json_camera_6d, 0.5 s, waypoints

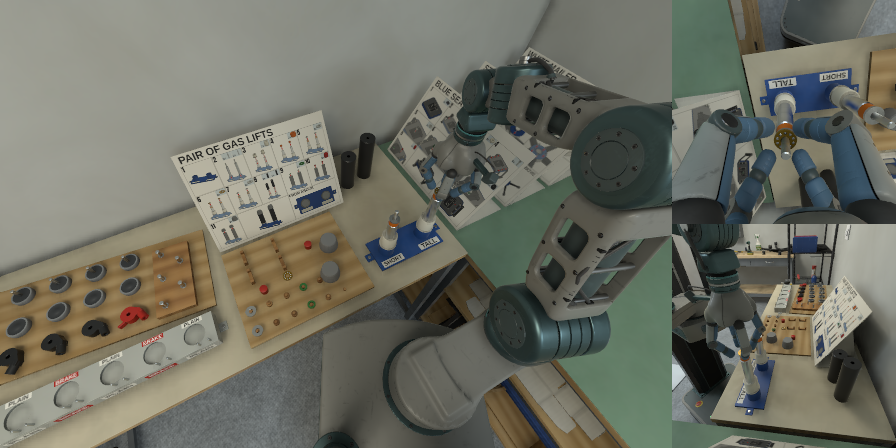R 269 -91 729, 0 54 84, -90 -37 24, 35, tips 0 -28 157, 27 0 157, 0 27 157, -27 0 157. Base. Head 1 57. Camera 788, 0 -55 -84
{"arm": {"position": [0.269, -0.091, 0.729], "rotation": [-0.436, 0.755, -0.490, -0.900, -0.365, 0.237], "gripper": 0.035, "thumb": [0.000, -0.028, 0.157], "index": [0.027, 0.000, 0.157], "middle": [0.000, 0.027, 0.157], "ring": [-0.027, 0.000, 0.157]}, "base": [0.000, 0.000, 0.000], "head": [0.018, 0.993]}

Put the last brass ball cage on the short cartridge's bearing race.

{"arm": {"position": [0.259, -0.109, 0.695], "rotation": [-0.435, 0.755, -0.490, -0.900, -0.365, 0.237], "gripper": 0.041, "thumb": [0.000, -0.030, 0.157], "index": [0.030, 0.000, 0.157], "middle": [0.000, 0.030, 0.157], "ring": [-0.030, 0.000, 0.157]}, "base": [0.000, 0.000, 0.000], "head": [0.016, 0.993]}
